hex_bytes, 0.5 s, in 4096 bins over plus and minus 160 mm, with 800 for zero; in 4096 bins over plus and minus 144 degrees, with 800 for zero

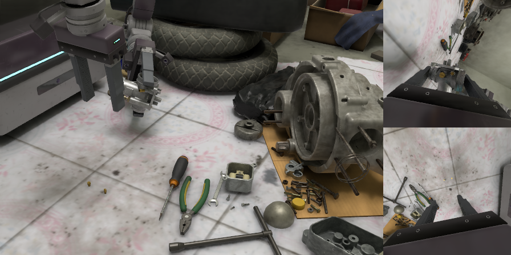R -151 388 709, 7 99 12, -87 0 50, 60. L -98 485 897, 12 29 -95, 27 -93 -25, 94. Camera 598, 2 53 85, 100 -3 0

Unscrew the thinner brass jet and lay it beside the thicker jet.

4798E88567FB7B99717428F77CA6EC84786E6093C8
